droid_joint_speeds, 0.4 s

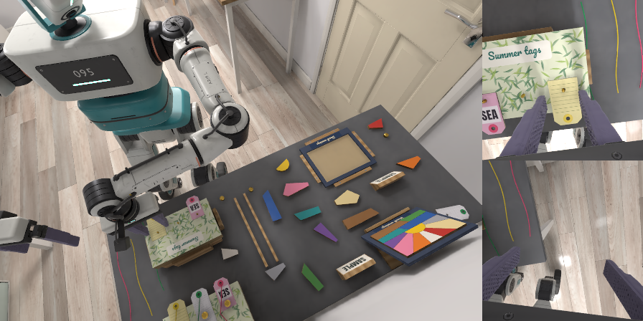R joints 90 34 -81 88 -90 99 -126, 509 -171 977, 0 0 -100, 0 -100 0, 128. L joints 83 24 -83 91 83 -94 85, 479 83 905, 0 0 -100, 32 -95 0, 49. Torso joints 359. Base. Camera 675 377 1598, -48 -3 -88, 11 99 -9

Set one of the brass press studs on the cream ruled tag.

[0.00, 0.00, 0.00, 0.00, 0.00, 0.00, 0.00, 0.00, 0.02, 0.62, 0.08, 0.61, 0.11, -0.08, -0.07, 0.71, 0.000, 0.000, 0.000, 0.000]
